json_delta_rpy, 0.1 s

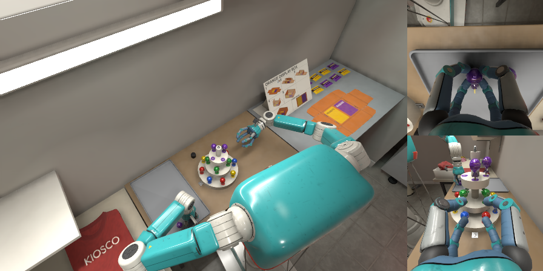R 448 -81 166, -17 97 -17, 72 0 -70, 44, tips 0 -29 123, 29 0 123, 0 29 123, -29 0 123. L 250 340 23, 1 0 -100, -81 59 -1, 25, tips 0 19 123, 20 0 123, 0 -19 123, -18 0 123. Base. Camera -134 410 1163, 56 -26 -79, -45 -89 -3

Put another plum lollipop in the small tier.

{"left": {"position": {"x": -0.4, "y": -0.1, "z": 1.8}, "rotation": {"roll": -0.5, "pitch": 0.5, "yaw": 1.0}, "grip": 0.08}}
